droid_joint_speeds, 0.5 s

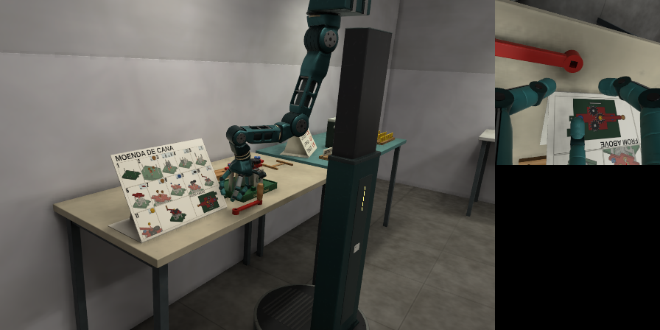R joints -71 10 81 -7 -113 -7, 213 335 71, 13 27 -95, 18 94 29, 56, tips 0 -37 152, 31 18 152, -32 18 152. Torso joints 838. Base. Camera -721 1325 576, 63 -73 -27, -75 -66 4

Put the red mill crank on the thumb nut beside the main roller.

[0.05, 0.19, -0.32, 0.42, 0.00, 0.64, 0.62, 0.000, 0.000, 0.000, 0.000, 0.000, 0.000, 0.000, 0.000, 0.000, 0.000, 0.000, 0.000, 0.000]
